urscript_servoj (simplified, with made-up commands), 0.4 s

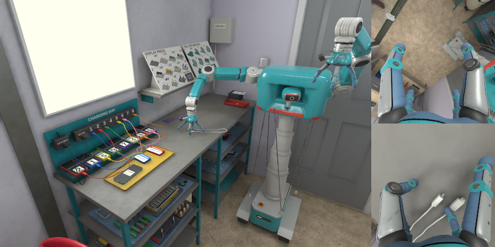R joints 60 84 -86 83 -80 55 -12, 442 -544 16, 8 3 -100, -93 -36 -8, 76, tips 0 -45 123, 95 0 110, 0 44 123, -92 0 112. L joints 127 36 -104 31 -52 113 -69, 538 218 488, 0 -1 -100, 0 -100 1, 126, tips 0 73 123, 73 0 123, 0 -73 123, -73 0 123. Torso joints 514. Base. Camera 1652 213 741, -75 -50 -42, -55 84 -2
right: servoj([1.0403, 1.4584, -1.5034, 1.4476, -1.3965, 0.9657, -0.2147])
right: rq_move(102)
right: set_thumb([0.000, -0.045, 0.123])
right: set_index([0.095, 0.000, 0.110])
right: set_middle([0.000, 0.044, 0.123])
right: set_ring([-0.092, 0.000, 0.112])
left: servoj([2.2127, 0.6261, -1.8093, 0.5365, -0.9082, 1.9759, -1.1997])
left: rq_move(0)
left: set_thumb([0.000, 0.073, 0.123])
left: set_index([0.073, 0.000, 0.123])
left: set_middle([0.000, -0.073, 0.123])
left: set_ring([-0.073, 0.000, 0.123])
set_torso([0.514])
set_base([0.000, 0.000, 0.0000])

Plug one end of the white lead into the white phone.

right: servoj([1.0316, 1.4738, -1.5036, 1.4612, -1.3957, 0.9578, -0.2199])
right: rq_move(99)
right: set_thumb([0.000, -0.046, 0.123])
right: set_index([0.097, 0.000, 0.109])
right: set_middle([0.000, 0.046, 0.123])
right: set_ring([-0.095, 0.000, 0.109])
set_base([0.000, 0.000, -0.0005])
